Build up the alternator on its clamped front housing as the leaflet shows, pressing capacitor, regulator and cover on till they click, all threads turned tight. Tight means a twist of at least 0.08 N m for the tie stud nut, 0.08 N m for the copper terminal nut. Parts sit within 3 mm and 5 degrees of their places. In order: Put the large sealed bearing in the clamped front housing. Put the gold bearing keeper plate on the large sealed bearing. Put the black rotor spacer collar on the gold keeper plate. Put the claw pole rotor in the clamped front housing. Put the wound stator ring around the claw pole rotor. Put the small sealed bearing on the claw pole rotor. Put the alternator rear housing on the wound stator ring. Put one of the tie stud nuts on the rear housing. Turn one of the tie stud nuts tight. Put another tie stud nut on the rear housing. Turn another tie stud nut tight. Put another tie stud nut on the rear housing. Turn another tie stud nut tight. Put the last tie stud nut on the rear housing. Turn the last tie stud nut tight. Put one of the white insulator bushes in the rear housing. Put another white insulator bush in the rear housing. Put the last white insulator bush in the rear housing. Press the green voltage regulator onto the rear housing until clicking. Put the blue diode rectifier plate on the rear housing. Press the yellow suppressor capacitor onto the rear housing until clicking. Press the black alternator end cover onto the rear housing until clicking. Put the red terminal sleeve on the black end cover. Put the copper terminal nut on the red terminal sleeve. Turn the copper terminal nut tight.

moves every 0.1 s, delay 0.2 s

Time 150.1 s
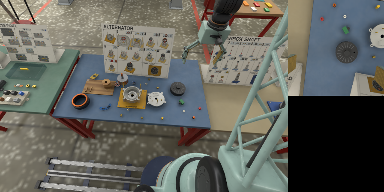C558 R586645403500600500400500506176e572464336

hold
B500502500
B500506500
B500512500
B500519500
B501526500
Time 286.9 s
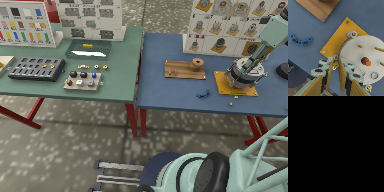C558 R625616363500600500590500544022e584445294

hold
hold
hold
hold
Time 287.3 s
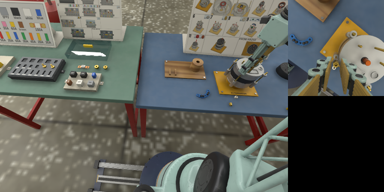C558 R625616363500600500590500544022e584445294

hold
R500501500
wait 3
R500494500
R500488500
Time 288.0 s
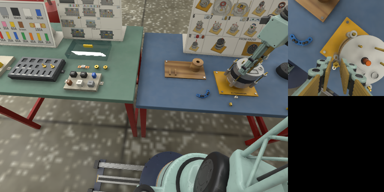C558 R625616363500600500590500544022e584445294

R499479499500499500500
R499475499500496500506
R499475496500490500500
R499480494500484500500
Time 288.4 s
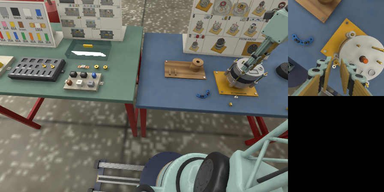C558 R625609362500600500589500546022e581443289

R499489490500475501500
R498495487499468501500
R498503486499464500500
R497507485499463500500
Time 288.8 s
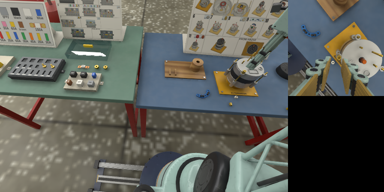C558 R624603359500600500569500573028e578441283

R497511484500463500500
R498514485500463500500
R497517485499463500500
R498518486499463500500
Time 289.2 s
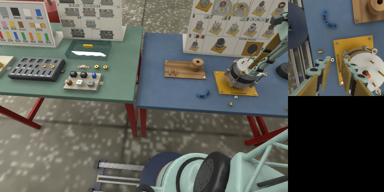C558 R623607352500600500521500598028e578440281

R497520485500463500500
R497521485500463500500
R497523485500463499500
R497525485500463499500
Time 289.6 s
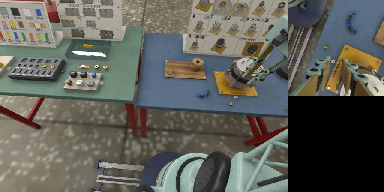C558 R622617345499600500461500592028e580441283

R497526485500463500500
R498528486499463500500
R498529485499464500500
R497530486500467499500
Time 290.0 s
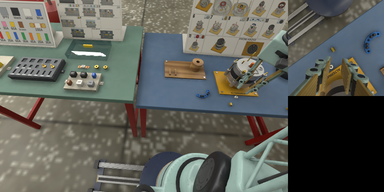C558 R621627340499600500423500564028e585443288

R498529488500472499500
R498527490500476500500
R499524493500482500500
R499521495500488500500
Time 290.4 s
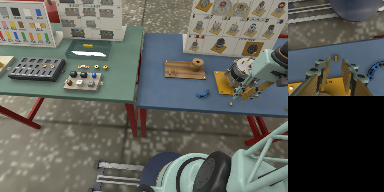C558 R620639335500600500403500526028e592447295

R499516498500494499500
R500511498500497499500
R499504499
R500501500500500500500
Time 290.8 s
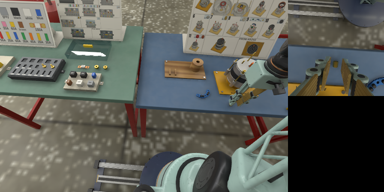C558 R620646333500600500401500513028e596451301

hold
hold
R500505500
R500510501
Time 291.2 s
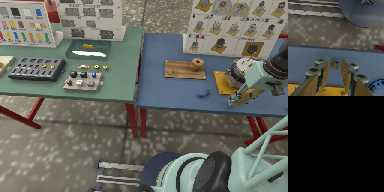C558 R620647333500600500401500513028e597451301

R501516501
R501518501
R500516500
R500510500
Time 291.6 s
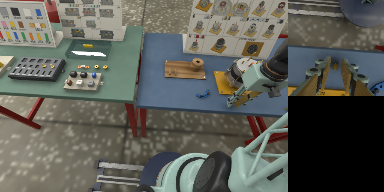C558 R620653334500600500401500513028e601455307

hold
R500503500500500500490
R499503500500500500490
R500503500500500500490
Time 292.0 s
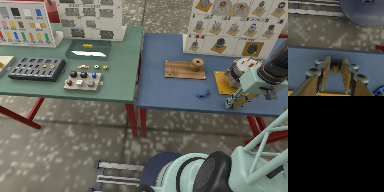C558 R620655334500600500401500513028e602456309

R500503500500500500490
R500502500500500500491
R500502500500500500491
R500502500500500500485
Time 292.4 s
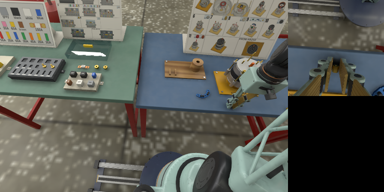C558 R620655334500600500401500513014e602456309

hold
hold
hold
hold
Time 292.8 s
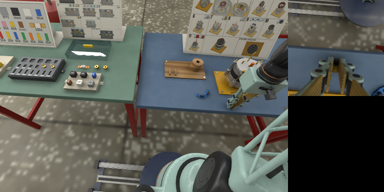C558 R620655334500600500401500513013e602456309

hold
R500495500
R500487500
R500472501499499500500
R500461504496496501500
R499451509490492501500
R500448515485487501500
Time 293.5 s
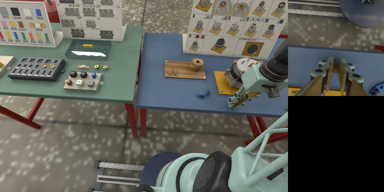C558 R620647334500600499401500512013e595450301

R500449520480483500500
R501454524477480499500
R500460528474478497500
R501465528473477494500
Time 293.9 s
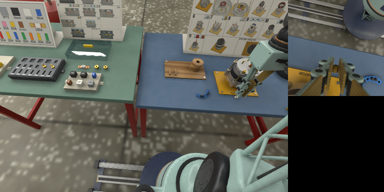C558 R620626341502598480400500492013e584447300

R501471528474477492500
R501475528475477489500
R501479529476477487500
R500482529477476485500
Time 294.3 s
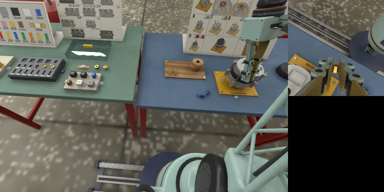C558 R620611352521585451408500460013e576455319

R500485528478476483500
R500487528479475481500
R501491529481475479500
R501494530483475478500
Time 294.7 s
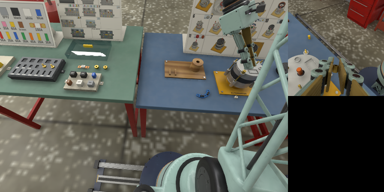C558 R620604363553560441426500433013e563465339

R500498530485476477500
R500503529487476477500
R499510527490477478500
R499516523493480481500
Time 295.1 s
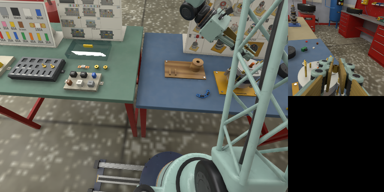C558 R621602376584528454452500412013e549479356

R499522517495486486500
R500525510497491492500
R500522505499495496500
R500515501
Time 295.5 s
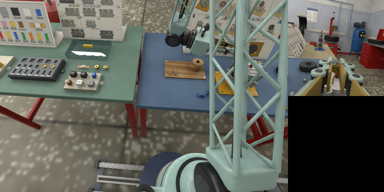C558 R620609384597502474474500403013e542497371

R500508501
R500503500
hold
hold
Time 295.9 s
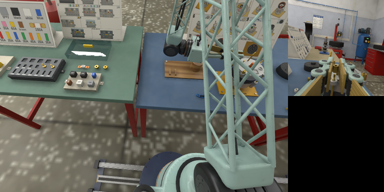C558 R620615385597499477477500403013e541501374

hold
hold
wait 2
R500502500499500500500
R501503500
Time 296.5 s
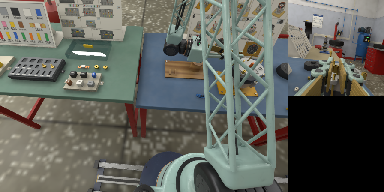C558 R620615385597500477477500403013e541501373

R501504500
R500505500
R499506500
R500506500
